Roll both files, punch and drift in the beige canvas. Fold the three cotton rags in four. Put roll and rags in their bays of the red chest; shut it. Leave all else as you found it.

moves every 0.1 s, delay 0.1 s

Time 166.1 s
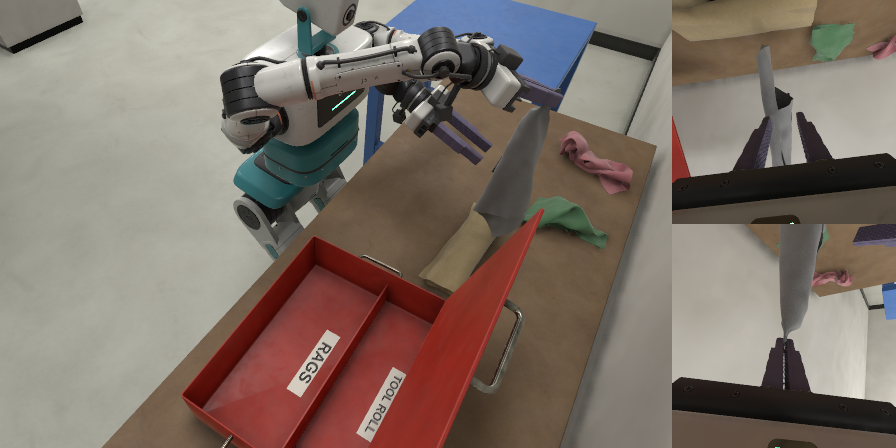C550 R598621427588542520478500598003e465608410 L580667442577537449555501583041e588653523

hold
L500500500500500500500
hold
L500500500
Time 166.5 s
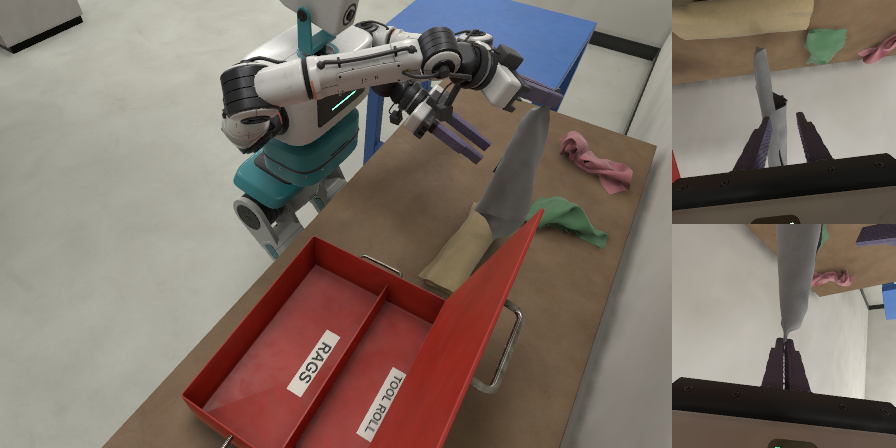C550 R598621427588542520478500598003e465608410 L581667442579538452552500586041e586650521

hold
hold
hold
hold
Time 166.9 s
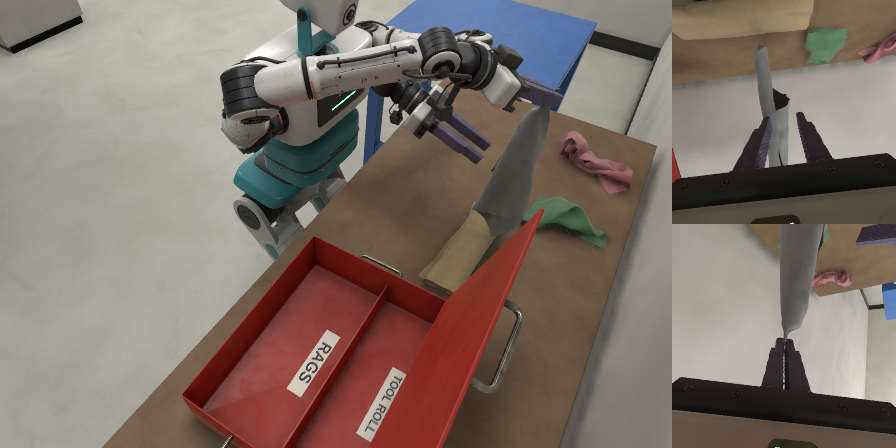C550 R598621427588542520478500598003e465608410 L581667443579538452552500586041e586650521

hold
hold
hold
hold
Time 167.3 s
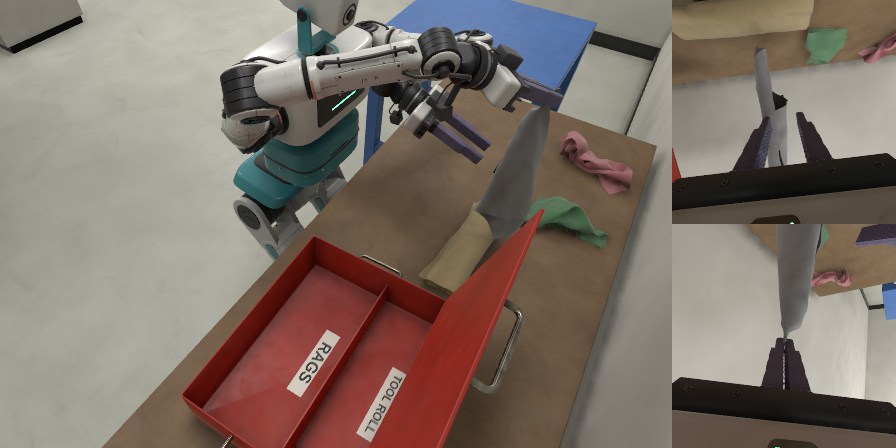C550 R598621427588542520478500598003e465608410 L581667443579538452552500586041e586651521

hold
hold
hold
hold
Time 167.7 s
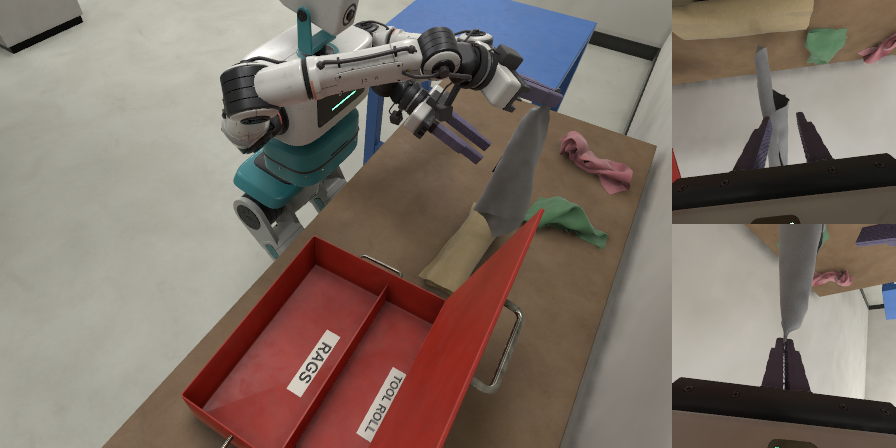C550 R598621427588542520478500598003e465608410 L581667443579538452552500586041e586651521

hold
hold
R499500506500498500500 L500502511503502505500e504492512
R498500512500497500500 L500504524507503510503e510487526
R498500516500496500500 L501504532508504511500e511483535
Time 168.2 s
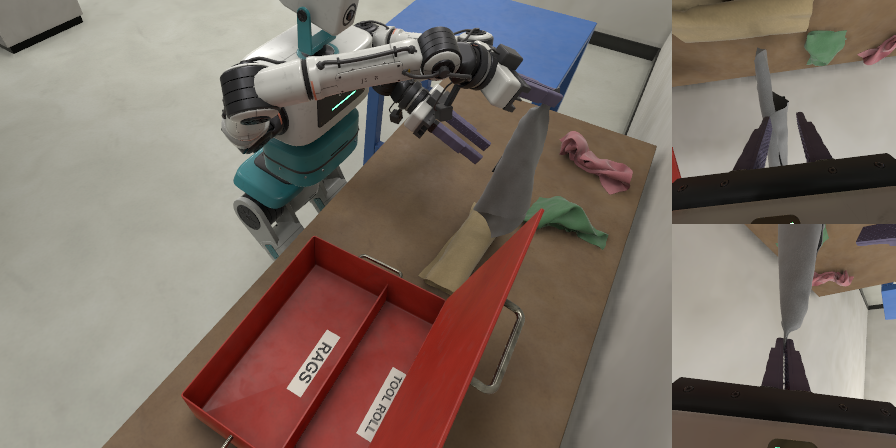C550 R597621428588542521477500597003e465608410 L581668444578541452553500585041e587649523

R498499517500496500500 L501504535508504511505e510482540
R498500517500496500500 L500504538508503511500e508480545
R497500519500496500500 L500504541508503511500e505481549
R497500521500496500500 L502504542508503512500e502485552
